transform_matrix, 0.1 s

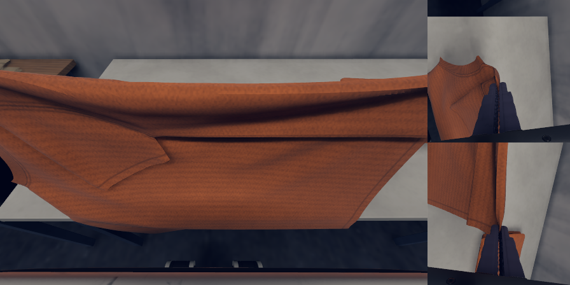R 311 -309 319, 60 0 -80, 80 0 60, 4. L 317 312 320, 60 0 -80, 80 0 60, 4. Base. Head 0 52. Camera 145 0 409, 62 0 -78, 0 -100 0
right matrix: 0.004 0.797 0.604 0.311 1.000 -0.002 -0.005 -0.309 -0.003 0.604 -0.797 0.319; gripper: 0.004
left matrix: 0.005 0.797 0.604 0.317 1.000 -0.003 -0.005 0.312 -0.002 0.604 -0.797 0.320; gripper: 0.004
base: 0.000 0.000 0.000
head: 0.002 0.902

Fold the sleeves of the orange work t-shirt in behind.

right matrix: 0.005 0.798 0.603 0.311 1.000 -0.002 -0.005 -0.310 -0.003 0.603 -0.798 0.319; gripper: 0.000
left matrix: 0.005 0.798 0.603 0.317 1.000 -0.003 -0.004 0.312 -0.002 0.603 -0.798 0.320; gripper: 0.000
head: 0.000 0.902
